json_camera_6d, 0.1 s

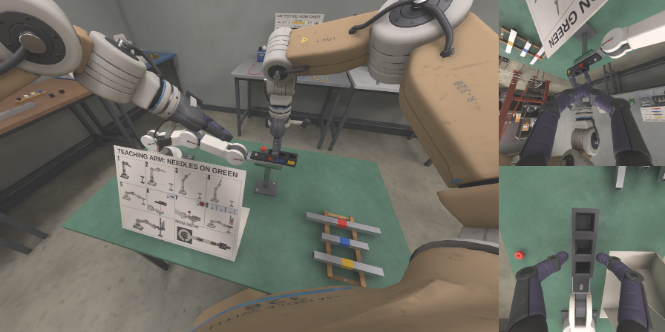R 95 -43 577, 6 72 69, -27 68 -68, 44, tips 0 -30 145, 0 31 146. L -55 -77 416, 59 25 77, -55 -58 60, 0, tips 0 8 146, 0 -1 145. Base. Camera 585, 0 -70 -72
{"right": {"position": [0.095, -0.043, 0.577], "rotation": [0.961, 0.146, -0.233, -0.269, 0.677, -0.685], "gripper": 0.044, "thumb": [0.000, -0.030, 0.145], "index": [0.000, 0.031, 0.146]}, "left": {"position": [-0.055, -0.077, 0.416], "rotation": [-0.595, 0.776, 0.209, -0.545, -0.581, 0.604], "gripper": 0.000, "thumb": [0.000, 0.008, 0.146], "index": [0.000, -0.001, 0.145]}, "base": [0.000, 0.000, 0.000]}

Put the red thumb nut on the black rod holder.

{"right": {"position": [0.097, -0.058, 0.562], "rotation": [0.962, 0.146, -0.233, -0.269, 0.678, -0.684], "gripper": 0.053, "thumb": [0.000, -0.035, 0.146], "index": [0.000, 0.035, 0.147]}, "left": {"position": [-0.055, -0.077, 0.416], "rotation": [-0.596, 0.775, 0.209, -0.545, -0.582, 0.604], "gripper": 0.000, "thumb": [0.000, -0.021, 0.127], "index": [0.000, 0.036, 0.115]}, "base": [0.000, 0.000, 0.000]}
